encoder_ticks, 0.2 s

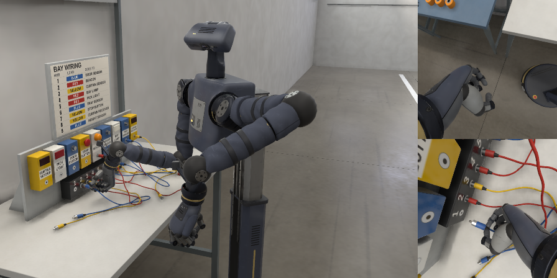R joints 1 8 -4 111 -5 -90 151, 506 -270 62, 78 20 -60, -40 -58 -71, 0, tips 18 35 106, 19 54 108, 7 44 66, -10 42 59, -22 41 53. L joints 28 109 -53 110 104 -56 16, 310 491 210, -50 -21 -84, -84 -12 53, 10, tips 17 -29 107, 17 -65 108, 7 -43 74, -10 -40 66, -21 -39 59. Torso joints 831. Base. Camera 653 1450 803, -36 -89 -29, -93 37 2
2057,2144,1997,3312,1991,1028,3767,0,18,35,106,19,54,108,7,44,66,-10,42,59,-22,41,53,2367,3284,1446,3304,3236,1411,2226,10,17,-29,107,17,-65,108,7,-43,74,-10,-40,66,-21,-39,59,831,0,0,2048

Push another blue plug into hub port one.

2060,2147,2019,3276,2011,1069,3765,0,18,38,105,20,51,106,7,44,65,-10,42,58,-21,41,53,2367,3284,1446,3305,3235,1410,2227,10,17,-28,106,17,-65,108,7,-44,73,-10,-40,66,-21,-40,59,831,0,0,2048
